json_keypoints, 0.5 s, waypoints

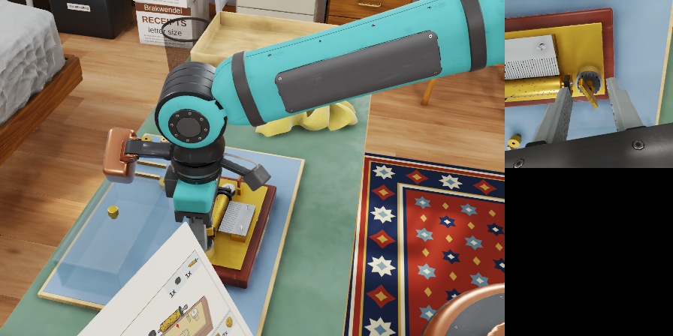R 681 210 88, 0 -1 -100, -27 96 0, 39. Camera 429 679 662, 27 -71 -65, -93 -37 2
{"arm": {"points": [682.0, 210.8, 207.9, 689.4, 181.7, 88.0, 673.5, 238.4, 87.7]}}

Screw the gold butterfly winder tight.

{"arm": {"points": [681.4, 210.5, 207.6, 685.7, 200.8, 87.6, 677.2, 218.9, 87.5]}}
